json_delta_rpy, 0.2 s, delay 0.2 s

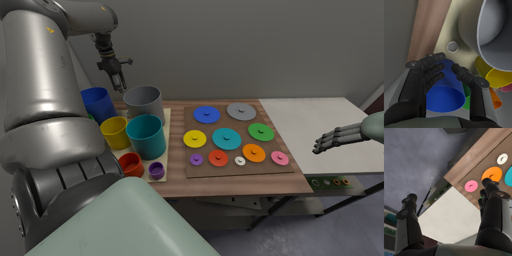R 545 -128 235, 0 0 -100, 0 100 0, 126, tips 0 -75 145, 23 74 147, 0 74 147, -23 74 147. L 389 753 180, -1 0 -100, -44 -90 1, 13, tips 0 16 145, 23 -14 147, 0 -15 147, -23 -14 146. Base. Head 40 45. Camera 117 55 561, 54 45 -71, 64 -77 0

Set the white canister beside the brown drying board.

{"left": {"position": {"x": 1.9, "y": 0.2, "z": -27.9}}}
